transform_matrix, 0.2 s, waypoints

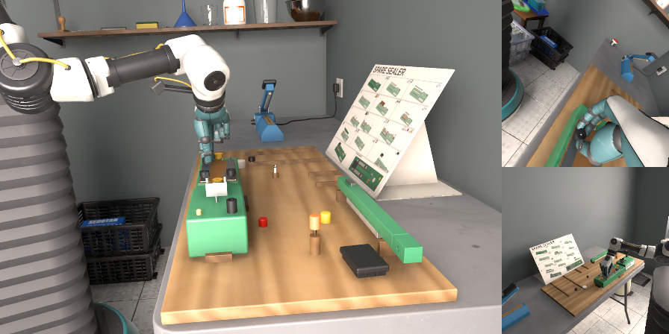R 432 -343 91, 0 0 -100, 38 93 0, 9, tips 13 34 124, 24 60 125, 7 57 125, -10 40 63, -21 39 57. Base. Camera 121 -1201 315, 42 87 -27, 89 -45 -5
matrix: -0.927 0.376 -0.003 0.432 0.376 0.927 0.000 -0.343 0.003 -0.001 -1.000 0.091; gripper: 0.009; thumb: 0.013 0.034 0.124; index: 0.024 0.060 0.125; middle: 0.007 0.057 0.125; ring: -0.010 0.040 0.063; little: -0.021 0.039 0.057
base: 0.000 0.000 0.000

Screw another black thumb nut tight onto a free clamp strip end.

matrix: -0.693 0.721 -0.004 0.430 0.721 0.693 0.002 -0.343 0.004 -0.001 -1.000 0.091; gripper: 0.000; thumb: 0.019 0.060 0.114; index: 0.022 0.048 0.121; middle: 0.006 0.046 0.119; ring: -0.010 0.040 0.061; little: -0.020 0.039 0.055
base: -0.001 0.000 0.000
